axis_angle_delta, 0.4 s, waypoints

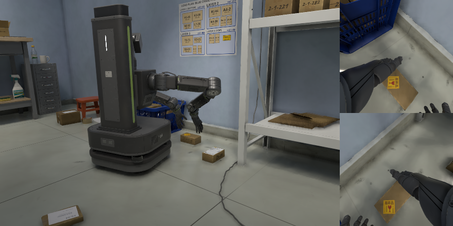R 470 -241 151, 45 65 -62, 15 -74 -66, 31, tips 58 74 73, 27 113 89, 5 122 93, -18 114 89, -39 96 77. L 487 -180 151, 8 -78 -62, -48 -57 66, 31, tips 58 -74 73, 28 -113 89, 5 -122 93, -18 -114 89, -39 -96 78. Base. Camera -1256 -965 673, 86 46 -22, 47 -88 -3

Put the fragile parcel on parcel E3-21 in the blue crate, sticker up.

right position: 0.0 0.1 -7.6; gripper: 3.0; index: 0.1 -0.1 0.0; middle: 0.0 -0.1 0.1; ring: -0.1 0.0 0.0
left position: 0.0 0.0 -7.6; rotation: 0.22 0.94 -0.25 0.2; gripper: 3.1; thumb: 0.0 0.0 0.0; index: -0.1 0.0 0.0; ring: 0.0 0.1 0.0
base: 0.0 0.0 0.0
